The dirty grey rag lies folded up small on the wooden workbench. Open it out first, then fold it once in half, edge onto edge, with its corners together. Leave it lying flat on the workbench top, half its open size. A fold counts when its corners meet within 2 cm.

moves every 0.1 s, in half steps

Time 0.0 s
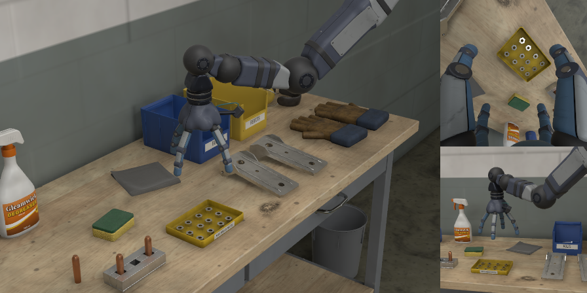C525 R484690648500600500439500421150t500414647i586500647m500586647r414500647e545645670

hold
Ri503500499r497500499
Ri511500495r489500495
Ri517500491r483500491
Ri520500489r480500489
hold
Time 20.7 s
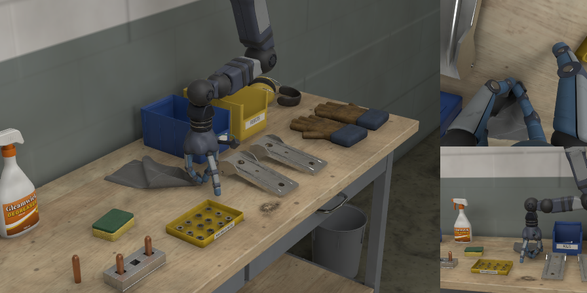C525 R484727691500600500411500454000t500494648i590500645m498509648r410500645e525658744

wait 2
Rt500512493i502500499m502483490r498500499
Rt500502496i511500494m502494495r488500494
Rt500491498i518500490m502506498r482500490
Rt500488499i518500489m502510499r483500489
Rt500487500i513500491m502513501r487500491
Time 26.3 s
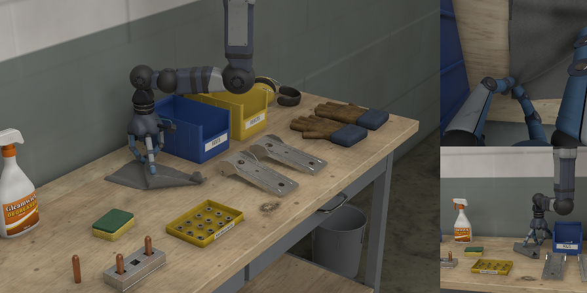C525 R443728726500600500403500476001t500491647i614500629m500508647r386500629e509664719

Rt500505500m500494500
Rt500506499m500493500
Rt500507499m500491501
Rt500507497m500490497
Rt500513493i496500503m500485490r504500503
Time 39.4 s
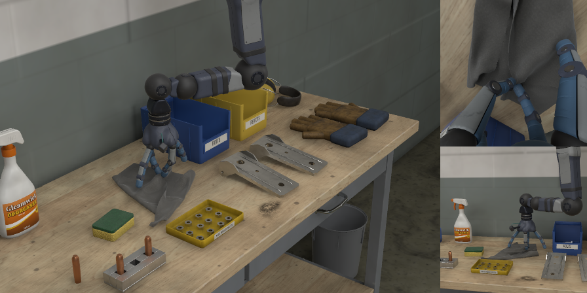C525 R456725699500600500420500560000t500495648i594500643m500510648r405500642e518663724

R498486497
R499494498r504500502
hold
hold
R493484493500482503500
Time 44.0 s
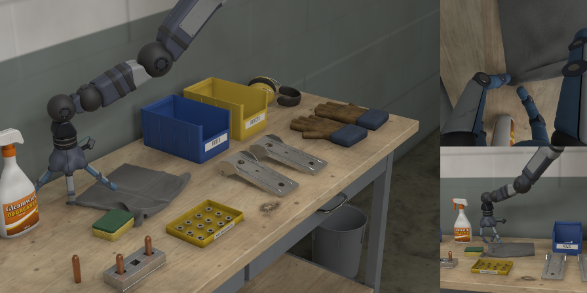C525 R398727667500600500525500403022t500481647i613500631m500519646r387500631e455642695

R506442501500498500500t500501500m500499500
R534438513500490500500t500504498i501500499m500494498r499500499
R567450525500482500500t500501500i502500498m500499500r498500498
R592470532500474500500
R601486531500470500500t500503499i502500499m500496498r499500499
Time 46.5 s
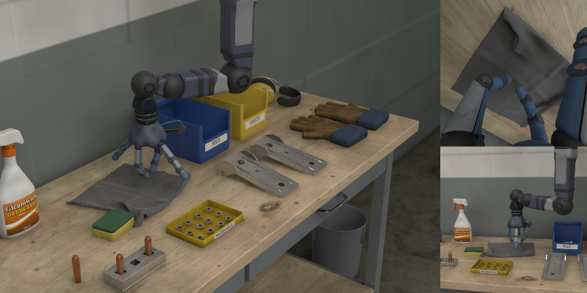C525 R449721690500600500444500417014t500485647i614500629m500515646r385500629e507664720

R533522526500566500500
R527520520500554500500
R520516515500540500500
R511508509500522500500
hold
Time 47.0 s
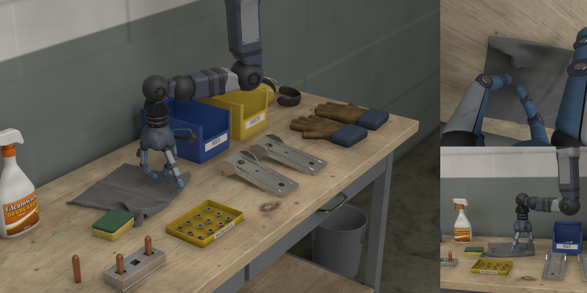C525 R454725695500600500417500444014t500485647i614500629m500515646r385500629e515663723

hold
R500512500
R500522500
R500520500
R502514499
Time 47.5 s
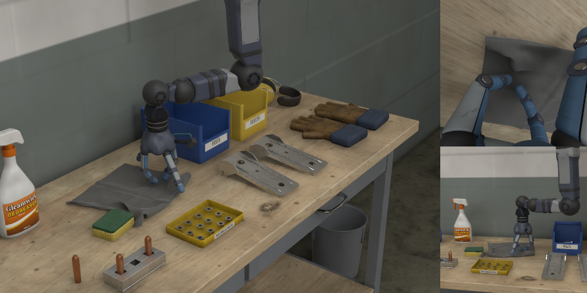C525 R454728695500600500417500444014t500485647i614500629m500515646r385500629e515663723

R512506496
R526502496
R538502495
R543500491
R546500492
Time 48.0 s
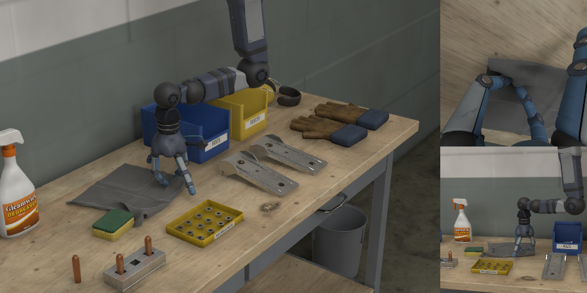C525 R463729693500600500417500444014t500485647i614500629m500515646r385500629e520662727

R546500492
R547500491
R547500491
R547500491
R547500491
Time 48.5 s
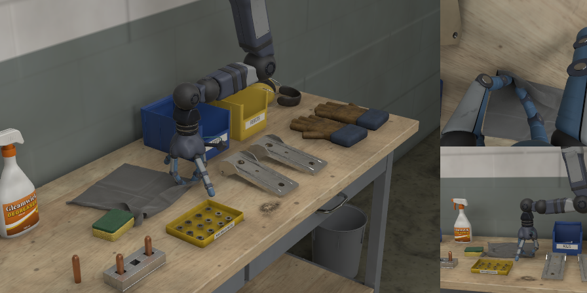C525 R476729690500600500417500444014t500485647i614500629m500515646r385500629e524660735

R549502492
R547502491
R547502491
R546502492
R540502494
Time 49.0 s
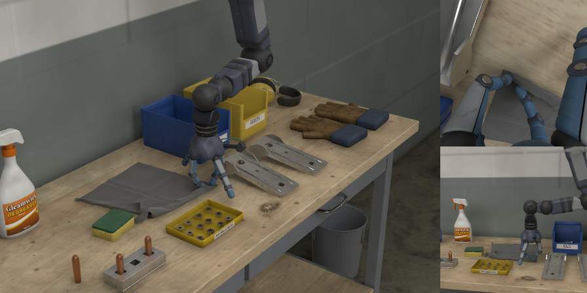C525 R487729688500600500417500444014t500485647i614500629m500515646r385500629e523658744

R531502495500500500500e474496526
R518502497
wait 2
R500500500
hold
R500496500
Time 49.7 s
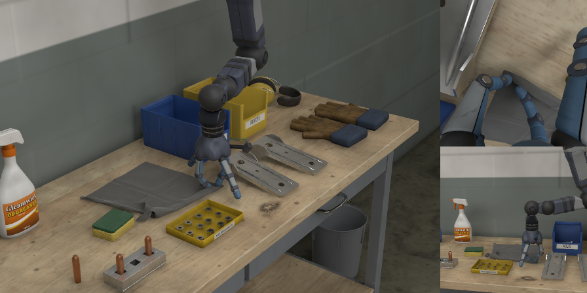C525 R491729687500600500417500444014t500485647i614500629m500515646r385500629e519658748

R499472498
R493448497
R467442499500506500500
R437448501500512500500
R416462506500518500500
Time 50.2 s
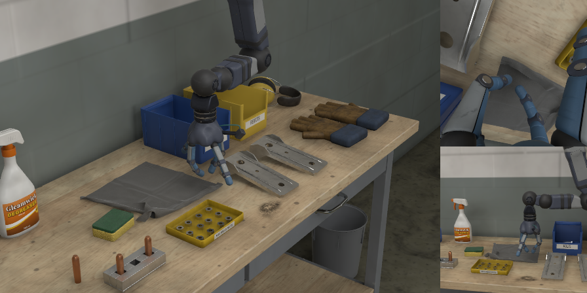C525 R487719687500600500416500446014t500485647i614500629m500515646r385500629e522659743

R403478513502522499500
R399496521503530500500
R403506525501536502500
R424512525501534502500
R444512518501528502500
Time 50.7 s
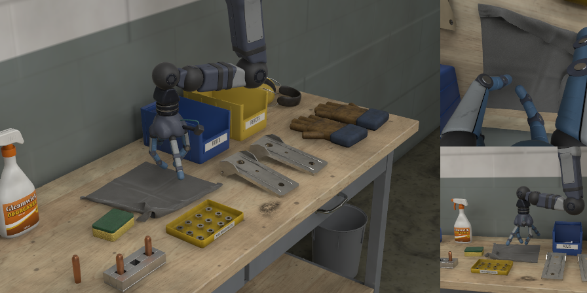C525 R462715692501600499405500469014t500485647i614500629m500515646r385500629e518663726

R471508511501516502500
R491504504
hold
hold
R499500488500520500500t500498500m500502500
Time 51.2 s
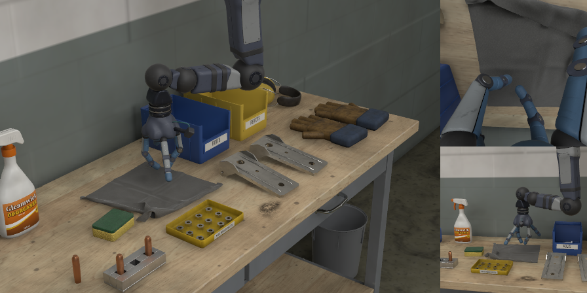C525 R457717694500600500402500479014t500485647i614500629m500515646r385500629e516663724

R497500475500540500500t500495500m500506500
R495502462500556500500t500492500m500509500
R497504455500566500500t500490500m500511500
R494504450500572500500t500489500m500512500
R494508450500572500500
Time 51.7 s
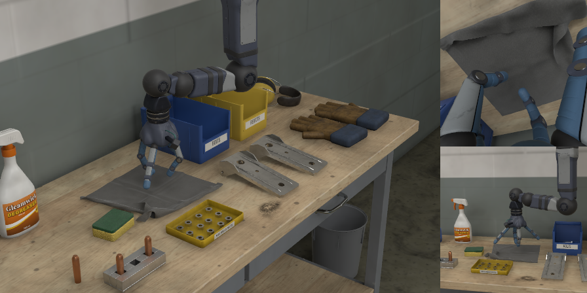C525 R456717685500600500403500524032t500476647i614500629m500524646r385500629e510664722

R493518446500572500500
R494528447499570498500
R494528457497558500500
R495522469498542501500
R497512482500522500500
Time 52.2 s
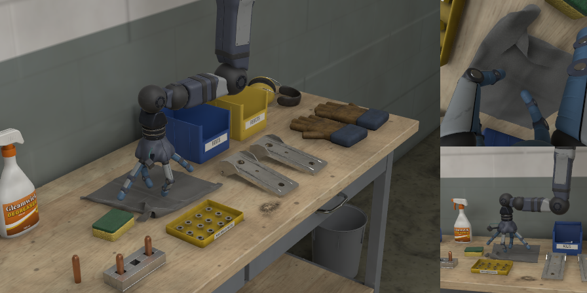C525 R454723672500600500433500575045t500470647i614500629m500531646r385500629e503664717

hold
hold
hold
R500514500496500498500
R500526500495500496500
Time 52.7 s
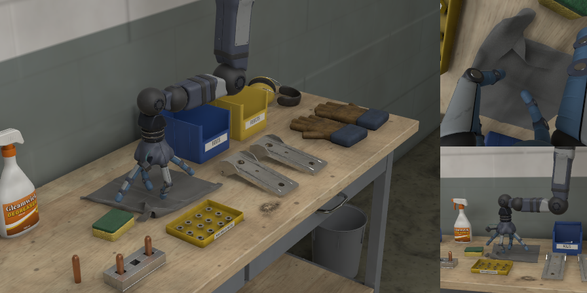C525 R454725671501600499438501579045t500470647i614500629m500531646r385500629e503664716

R501524502
R500516500
R500510500
hold
R500502500
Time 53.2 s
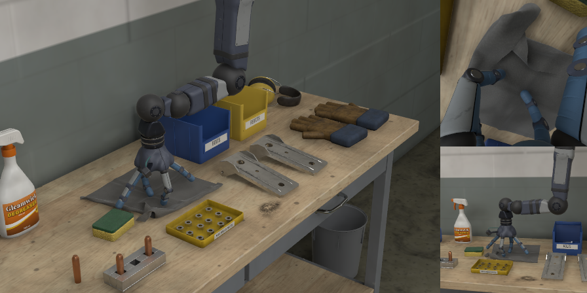C525 R454729671502600498438503578045t500470647i614500629m500530646r385500629e503664716

hold
Rm500500501
hold
Rt500497500m501503501
Rt500494500m501508502
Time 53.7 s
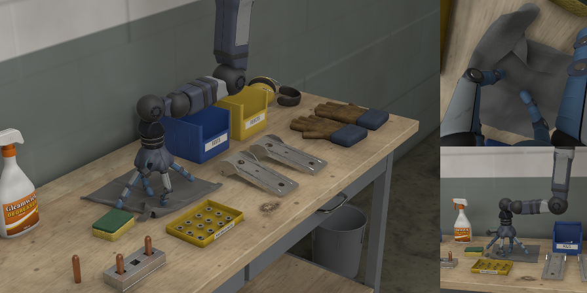C525 R454729671502600498438502579045t500469647i614500629m499530646r385500629e503664716

R504500499t500491500m501513501
R503500498t500489500m501518501
R503500498t500489500m501523501
Rt500489500m501526500
R504500499t500489500m501528499
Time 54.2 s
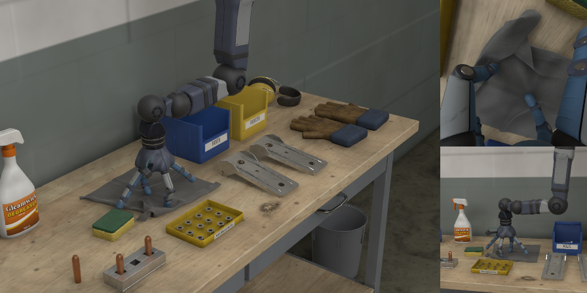C525 R454729670502600498438502579071t500456647i614500629m500543646r385500629e503664716

Rt500488500m501528498
R504500499t500488500m500527497
Rt500488500m500523497
R504498499t500488500m499519497
R503498498t500488500m499503501
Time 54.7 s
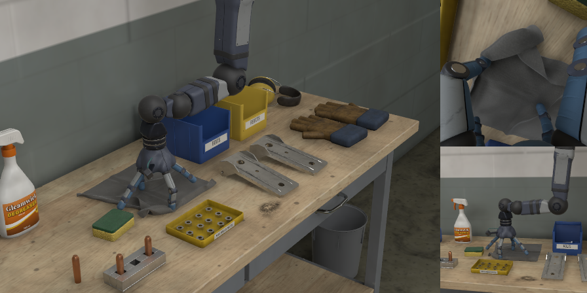C525 R455729670502600498438503579129t500437647i614500629m501582643r385500629e503664716

R503498498t500488500m499495504
Rt500488500m500494504
R503500498t500490500m500500503
Rt500489499m500506501
R503500498m500507501
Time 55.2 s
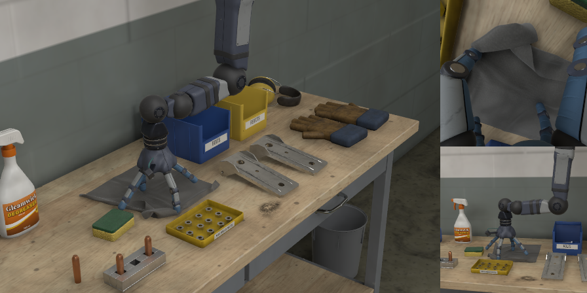C525 R456729669502600498438503578146t500420647i614500629m500582646r385500629e503664716

R502500499t500493499m500506500
R502500499t500497500m500504500
R503498500
R504498499
Rt500501500m500498501
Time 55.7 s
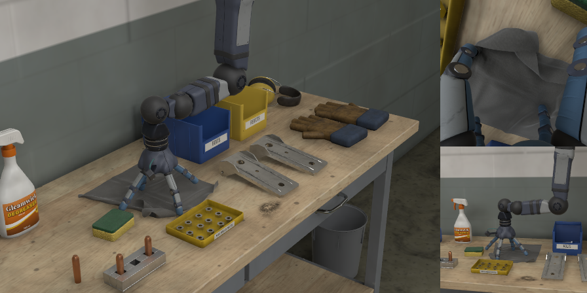C525 R457730668501600498438502579150t500413646i614500629m501590646r385500629e503664716

R503498498m499497501
Rm499495501
R503498498500500500500m499494502
R503498498
R503496498m500495502
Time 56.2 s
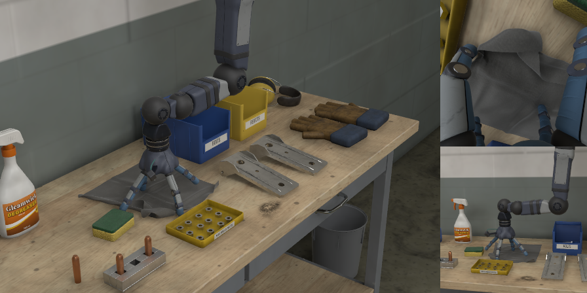C525 R457730668501600499438501578150t500414646i614500629m500588646r385500629e503664716

R503496498m500495502
R503498498m500495502
hold
hold
hold
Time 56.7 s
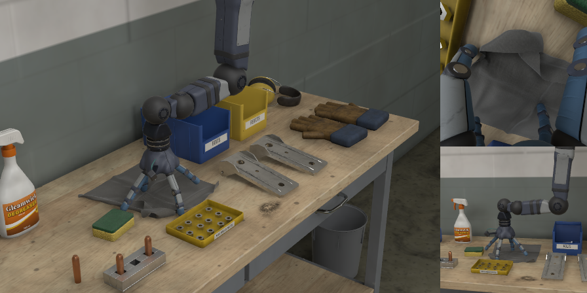C525 R457729667501600499438502578150t500414646i614500629m500585647r385500629e503664716

R502466499501500502500
R502438499
R500454500501500502500m500501499
Rm500503499
hold
